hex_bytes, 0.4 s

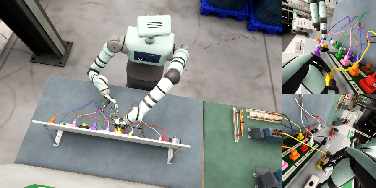R -143 1001 247, -21 38 -90, 97 0 -22, 52, tips 13 -6 104, 13 79 105, 5 37 62. L -79 1029 147, -9 86 -49, 99 1 -17, 12, tips 14 -21 91, 15 -54 93, 5 -38 53. Base. Camera 1290, 6 93 35, 100 -6 0

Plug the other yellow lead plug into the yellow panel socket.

95E57F41078BA537B579D80183A8077F97F480580080080B9A48835DC7F97868048117F48E18677EC6F685B80080385E800800800
